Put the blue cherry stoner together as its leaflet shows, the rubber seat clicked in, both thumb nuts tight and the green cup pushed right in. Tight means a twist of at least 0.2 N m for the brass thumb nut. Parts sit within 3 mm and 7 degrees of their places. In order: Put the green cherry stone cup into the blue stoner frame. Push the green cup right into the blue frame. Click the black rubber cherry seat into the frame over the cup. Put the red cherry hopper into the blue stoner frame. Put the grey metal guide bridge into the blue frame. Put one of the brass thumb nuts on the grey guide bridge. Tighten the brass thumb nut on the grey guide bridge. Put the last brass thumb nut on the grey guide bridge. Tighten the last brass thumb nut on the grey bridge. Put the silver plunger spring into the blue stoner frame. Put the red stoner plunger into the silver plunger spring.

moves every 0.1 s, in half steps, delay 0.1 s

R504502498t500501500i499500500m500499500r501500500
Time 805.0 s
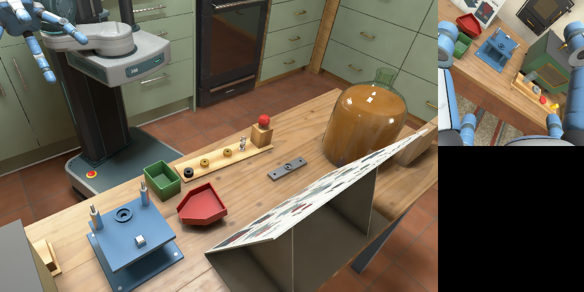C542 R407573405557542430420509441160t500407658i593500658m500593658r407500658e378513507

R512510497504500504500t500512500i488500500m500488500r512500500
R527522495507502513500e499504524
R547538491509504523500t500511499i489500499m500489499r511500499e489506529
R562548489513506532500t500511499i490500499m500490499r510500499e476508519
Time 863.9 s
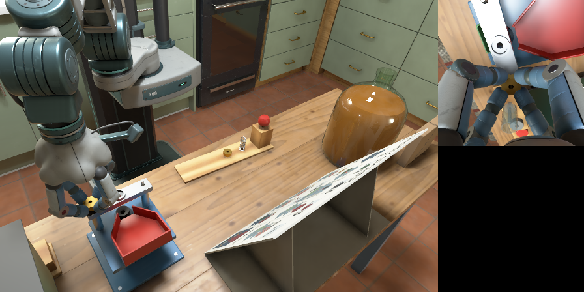C542 R449609334500600500433500425019t500481656i519500656m500519656r481500656e441525400

R500504498500618500500i474499485r525499485e496486518
R500504498500618500500i474499485r525499485
R498504498500616500500i475499485r526499485
R500504498500616500500i474499485r525499485
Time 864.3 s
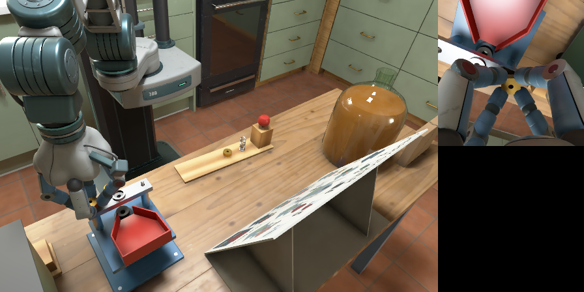C542 R449609334500600500400500490019t500481656i519500656m500519656r481500656e443524400

R500504500500616500500i474499485r525499485
R500504500500616500500t500511495i480499489m500480489r520499489
R500504498500616500500t500504498i493500497m500493497r507500497
R500504498500610502500t500499500i501500500m500501500r499500500
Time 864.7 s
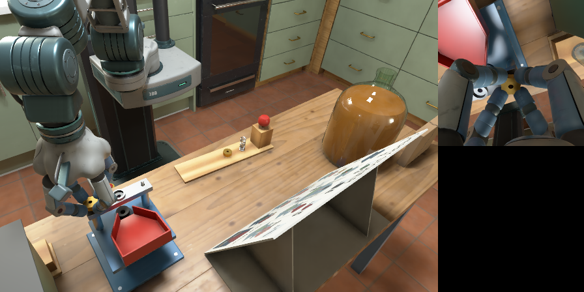C542 R449609334500600500426501568019t500480656i519500656m500519656r481500656e447524401

R500504498502570502500t500497500i503500500m500503500r497500500
R500504498502520500500t500496500i505500500m500505500r495500500
R500504498500456500500t500492500i509500500m500509500r491500500
R502502498500408500500t500492501i508500501m500508501r492500501e474488517
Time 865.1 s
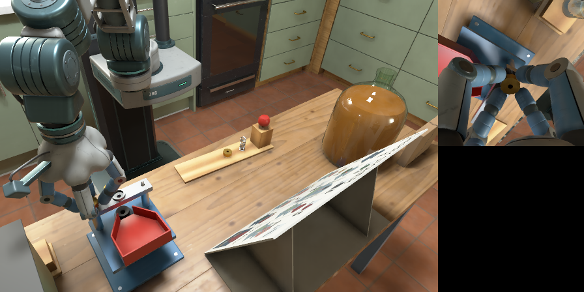C542 R449609334500600500456500590028t500476656i523500656m500523656r477500656e447524401

R502502496500386500500t500495501
R500504496500384500500m500503501
R502504496500384500500
R502502496500382500500
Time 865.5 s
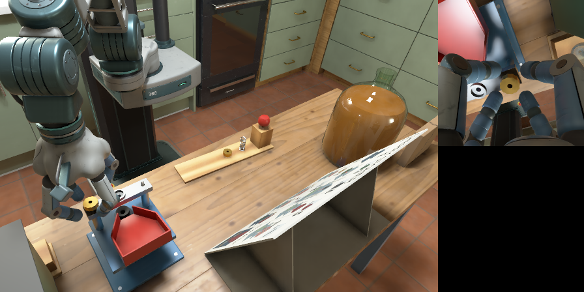C542 R449609334499600500402500520041t500470657i530500657m500530657r470500657e444524400

R500502496500382500500
R500502498500382500500
R502502498502384500500
R500502496502384500500
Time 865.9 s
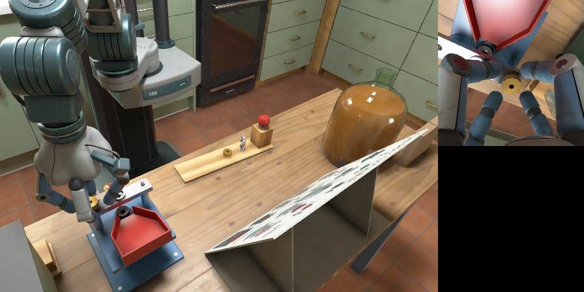C542 R449609334500600500421499439041t500470657i530500657m500530657r470500657e442524401

R500504496502382500500e470496513
R500504498500382500500
R500504498500384500500
R502502496500384500500
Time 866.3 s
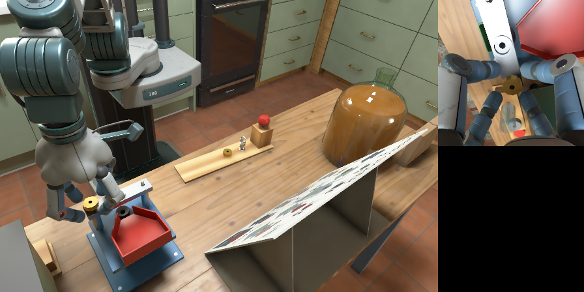C542 R449609334500600500483499401041t500470657i530500657m500530657r470500657e439525400

R502502496502382500500
R500502498502382500500
R502502498500384500500
R502502496500384500500
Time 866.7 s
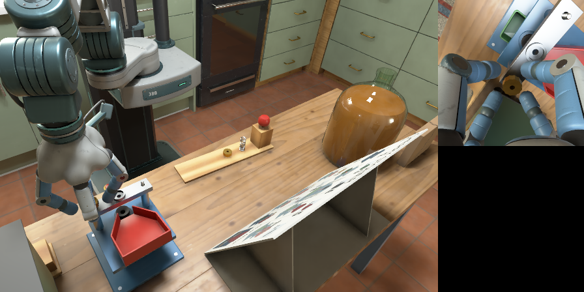C542 R449609334500600500571500430041t500470657i530500657m500530657r470500657e437526400

R502504496500382500500
R500504496500382500500
R500502498500384500500
R500502498500384502500e478498516
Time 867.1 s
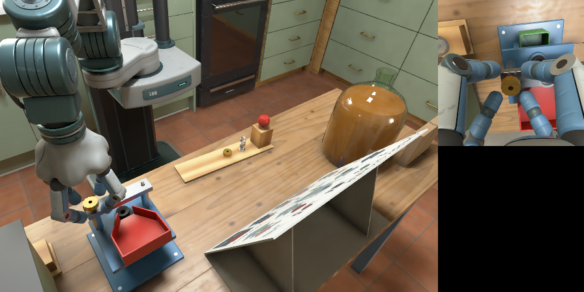C542 R449609334500600500600500507041t500470657i530500657m500530657r470500657e435527400

R502504496500382502500
R502504496500382500500t500505500i495500500m500495500r505500500
R502502496500384500500t500511500i489500500m500489500r511500500
R502502498500384500500t500511500i489500500m500488500r511500500
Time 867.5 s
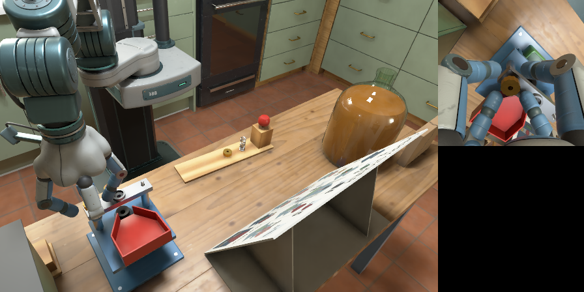C542 R449609334500600500568500573036t500472657i528500657m500528657r472500657e434529400

R500502498500384500500t500501499i498500499m500497499r502500499
R500504498500390500500t500507497i489500495m500489495r512500495
R502504498500430500500t500515492i479500488m500479488r522500488
R502502498500472500500t500519490i473500484m500474484r529500483
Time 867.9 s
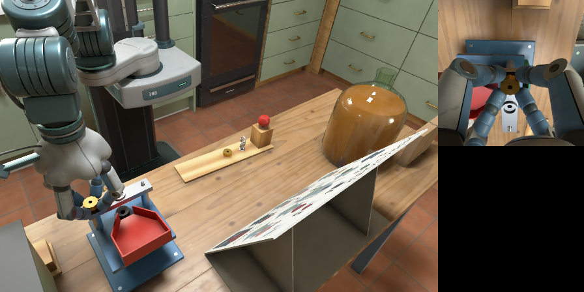C542 R449609334500600500496500600021t500479657i519500656m500519656r479500657e433529400

Rm500475485r527500484
Ri475500485m500476486
hold
R502500498500526500500
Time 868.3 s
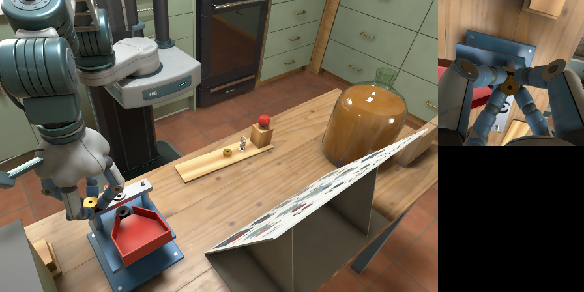C542 R449610334500600500492500600019t500480656i518500656m500518656r480500656e433529400

R502500498500572500500
R502500498500606500500e490488515
R502500496502616500500
R502500496502618500500
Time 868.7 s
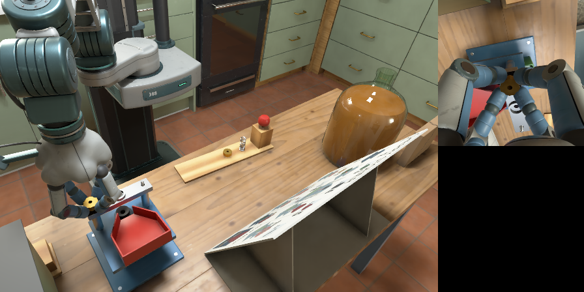C542 R449610334500600500561500579019t500480656i518500656m500518656r480500656e433529400

R502500496500618502500
R500500496500618502500
R500500496500618500500i475499485r527499484
R498500496500618500500i475499485r527499483
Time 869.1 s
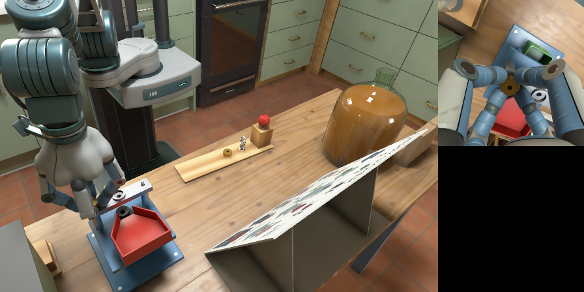C542 R450610334500600500600500506019t500480656i518500656m500518656r480500656e435527400

R498500498500618500500i475499485r527499483
R498500498500618500500t500517491i475499485r527499483e490486515
R498500498500618500500i475499485r528499483
R496500498500618500500i475499485r528498483
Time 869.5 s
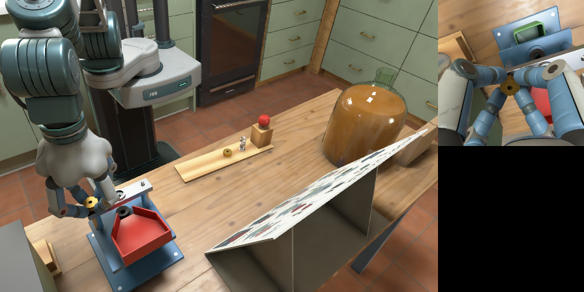C542 R450610334500600499570500429019t500480656i518500656m500519656r480500656e437526400

R498500498502618500500i475499485r527498483
R496500500502618500500i475498485r527498483
R496500500500618500500i475498485r528498483
R496500500500618500500i475498485m499476486r527498484
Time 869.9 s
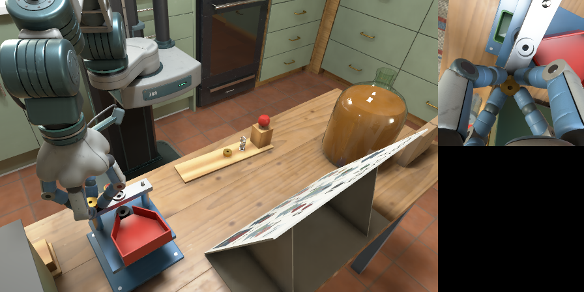C542 R450610334500600500503500400019t500480656i518500656m500519656r480500656e439525400

R498500500500618500500i475498485m499476486r527498484
R498500500502618500500i475498484m499476486r527498483e496486518
R498500502502618500500i475498484m499476486r527498483
R500500502500616500500i475498484m499476486r527498483
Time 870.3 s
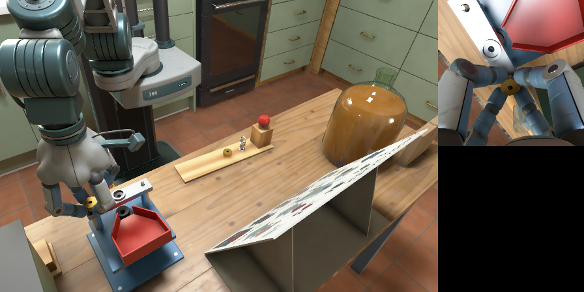C542 R449610334500600500427500432019t500480656i519500656m500519656r480500656e441525400

R500500502500618500500i474498484m499476486r527498484
R500500502500618500500i474498484m499476486r527498484
R500500500502618500500i474498484m499476486r527498484
R502500500502616500500i474498484m499477486r527498483
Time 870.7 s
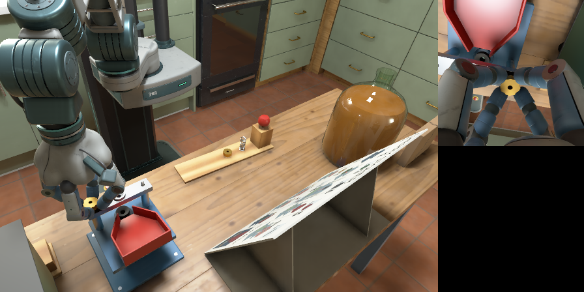C542 R449610334500600500402500522019t500480656i518500656m500518656r480500656e444524400

R502500500500616500500i474498484m499477486r527498483e500488520
R502500500500616502500t500509496i486499493m500488494r514499493
R502500500500618500500t500499500i501500500m500499500r501500500
R502500500500592500500t500498500i502500500m500502500r498500500
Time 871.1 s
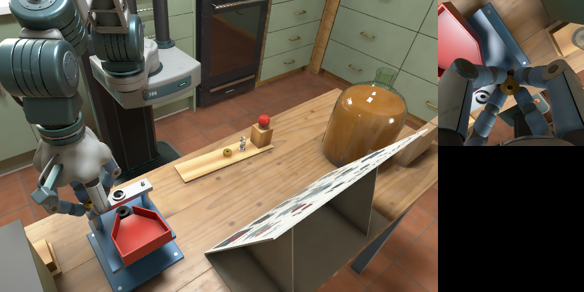C542 R449610334500600500450500587022t500478657i520500656m500520657r479500657e446524400

R502500498500546500500t500496500i504500500m500504500r496500500
R502502498500488500500t500493500i508500500m500509500r493500500
R500502498500430500500t500493500i509500500m500509500r493500500
R500502498500394502500t500495501i507500501m500507501
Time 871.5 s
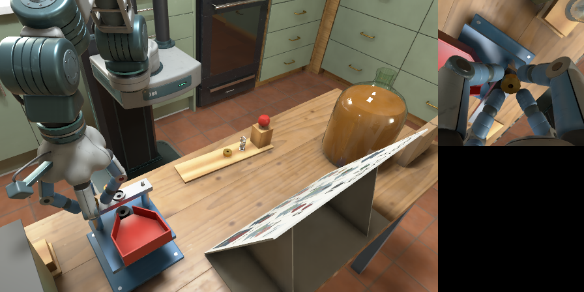C542 R449609334500600500441500581036t500472657i527500656m500527656r473500657e447524401

R500502496500384502500i503500501r497500501
R502504496502384500500i501500501
R498504496502382500500e469492511
R498504496500382500500
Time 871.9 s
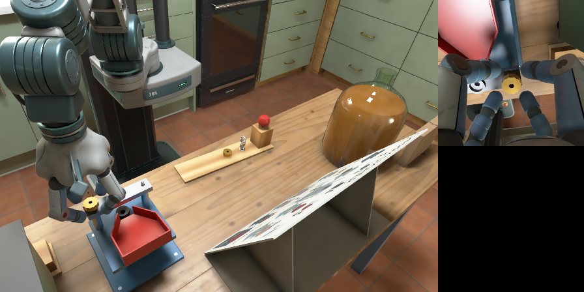C542 R449609334499600500400499498041t500469657i530500657m500530657r470500658e444524400

R498502498500384500500
R502502498502384500500
R502502496502382500500
R502502496500382500500
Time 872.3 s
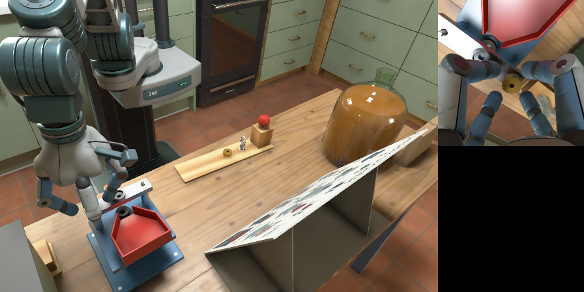C542 R449609334500600500428500431041t500469657i530500657m500530657r470500658e441525400

R502502498500384500500
R502504498502384500500
R502504498502382500500
R500504498500382500500e472498515
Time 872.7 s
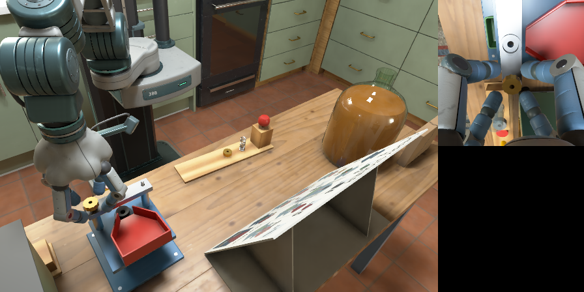C542 R449609334500600500504500400041t500469657i530500657m500530657r470500658e439525400

R502502496500382500500
R500502496500384500500
R502502496500384500500
R502502498502384500500
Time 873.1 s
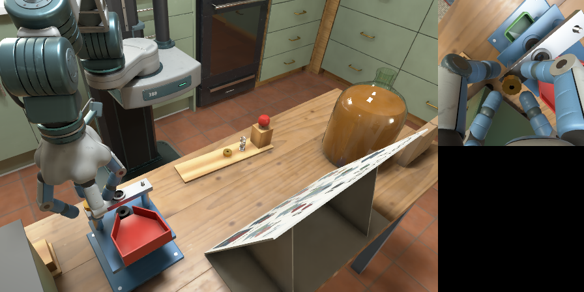C542 R449609334500600500584500446041t500469657i530500657m500530657r470500658e437527400

R500502498502382500500
R502504496500382500500
R502502496500384500500
R500502498500384500500
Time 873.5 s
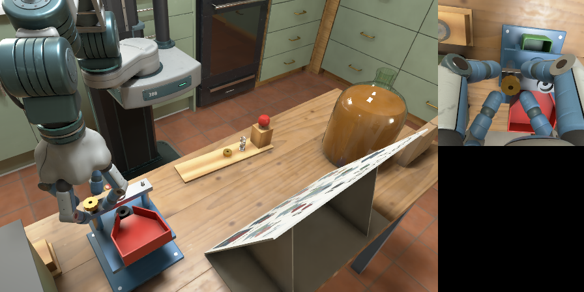C542 R449609334500600500598500518041t500469657i530500657m500530657r470500658e435528400

R500504496500382500500
R502502496500382500500t500512500i488500500m500489500r513500500
R502502498500384500500
R502502498500384500500t500511500i488500500m500488500r511500500e478496518
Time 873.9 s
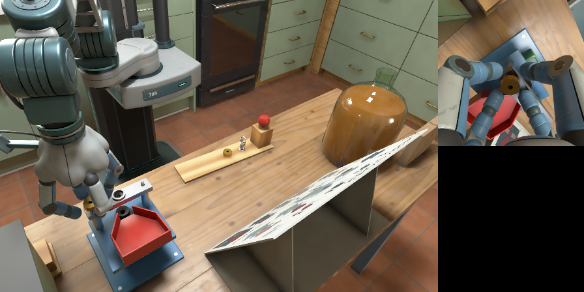C542 R449609334500600500542500591024t500478658i521500658m500521657r479500659e434529400

R500502498500384500500t500504498i493500497m500494497r507500496
R500504498500408500500t500510494i485500491m500485492r518500490
R502504498500452500500t500516490i478500486m500478486r526500484
Ri478500486
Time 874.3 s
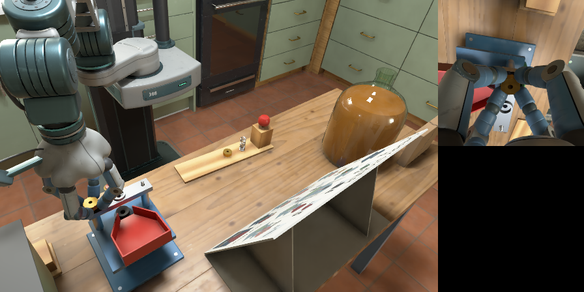C542 R449609334500600500491500600019t500480656i519500656m500519656r480500657e433530400

Rt500517491i476500485m500477486r527500484
Rt500517491i475500485m500476485r527500483
R500500498500508500500
R500500498500548500500
